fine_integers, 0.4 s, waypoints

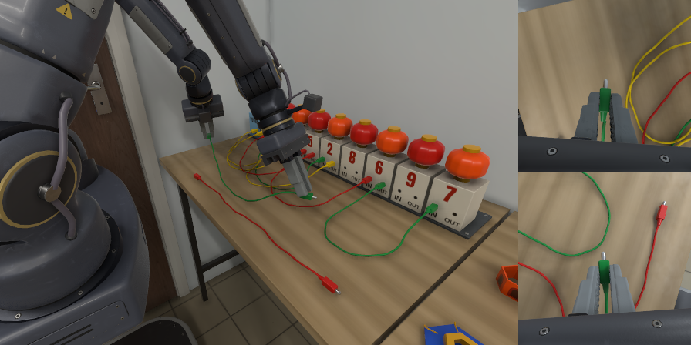R 462 -183 105, 12 -44 -89, -92 -38 7, 11. L 461 249 106, 20 34 -92, 93 -36 7, 11. Base. Camera 143 -515 379, 49 74 -46, 82 -57 -5
46174,-18255,10513,23241,-15273,5055,1080,46095,24897,10637,-24020,-16656,-5393,1081,0,0,0

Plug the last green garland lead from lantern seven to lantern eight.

53438,-24986,10499,25721,-10417,5661,0,53344,11973,10670,-27864,-12512,-6220,0,5,7,2
